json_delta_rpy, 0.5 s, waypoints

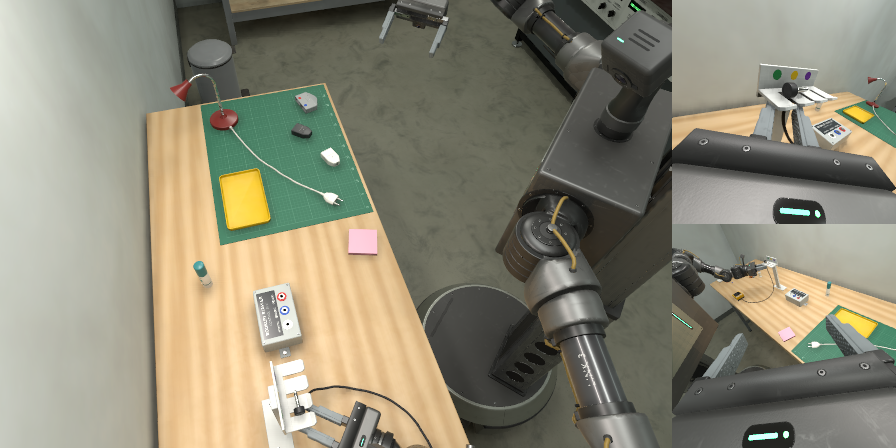R 512 -68 407, -14 91 -39, 98 17 4, 110. L 280 687 184, 98 18 0, 18 -98 -1, 24. Camera 141 800 1013, 31 -48 -82, -84 -55 0

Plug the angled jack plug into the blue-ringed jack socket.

{"right": {"position": {"x": 0.0, "y": -0.2, "z": -0.1}}, "left": {"position": {"x": 0.8, "y": -0.1, "z": -0.3}, "rotation": {"roll": -0.5, "pitch": -0.2, "yaw": 0.1}, "grip": 0.00}}
